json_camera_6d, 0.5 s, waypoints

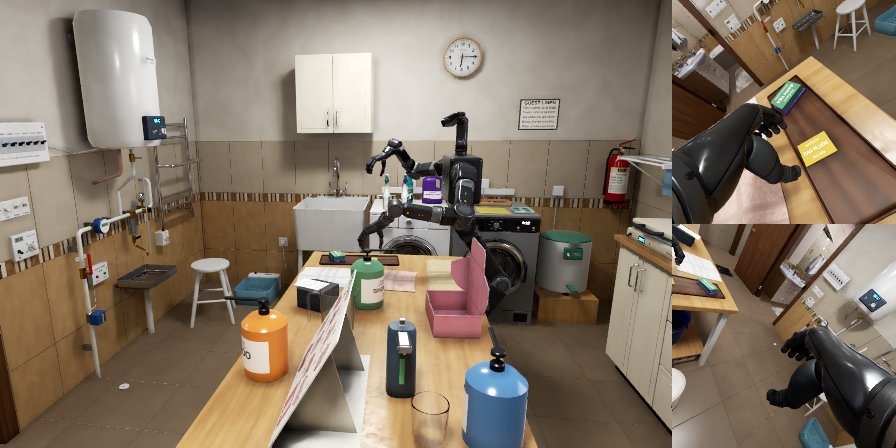R 241 -306 2713, -21 97 9, -84 -13 -53, 64, tips 15 7 124, 21 87 125, 4 86 125, -12 88 121, -27 89 109. L 167 102 2107, 1 94 35, 98 5 -18, 64, tips 15 -7 124, 21 -86 125, 4 -85 125, -13 -86 121, -28 -88 109. Base. Camera 1537, -1 -97 -23
{"right": {"position": [0.241, -0.306, 2.713], "rotation": [0.507, 0.192, -0.840, -0.836, -0.129, -0.534], "gripper": 0.064, "thumb": [0.015, 0.007, 0.124], "index": [0.021, 0.087, 0.125], "middle": [0.004, 0.086, 0.125], "ring": [-0.012, 0.088, 0.121], "little": [-0.027, 0.089, 0.109]}, "left": {"position": [0.167, 0.102, 2.107], "rotation": [0.184, -0.344, 0.921, 0.983, 0.051, -0.177], "gripper": 0.064, "thumb": [0.015, -0.007, 0.124], "index": [0.021, -0.086, 0.125], "middle": [0.004, -0.085, 0.125], "ring": [-0.013, -0.086, 0.121], "little": [-0.028, -0.088, 0.109]}, "base": [0.000, 0.000, 0.000]}

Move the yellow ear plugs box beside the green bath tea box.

{"right": {"position": [0.241, -0.306, 2.713], "rotation": [0.507, 0.191, -0.840, -0.836, -0.129, -0.534], "gripper": 0.064, "thumb": [0.015, 0.007, 0.124], "index": [0.021, 0.087, 0.125], "middle": [0.004, 0.086, 0.125], "ring": [-0.012, 0.087, 0.121], "little": [-0.028, 0.089, 0.109]}, "left": {"position": [0.170, 0.120, 2.134], "rotation": [0.187, -0.344, 0.920, 0.982, 0.052, -0.180], "gripper": 0.061, "thumb": [0.015, -0.009, 0.124], "index": [0.021, -0.086, 0.125], "middle": [0.004, -0.084, 0.125], "ring": [-0.013, -0.085, 0.121], "little": [-0.028, -0.087, 0.109]}, "base": [0.000, 0.000, 0.000]}
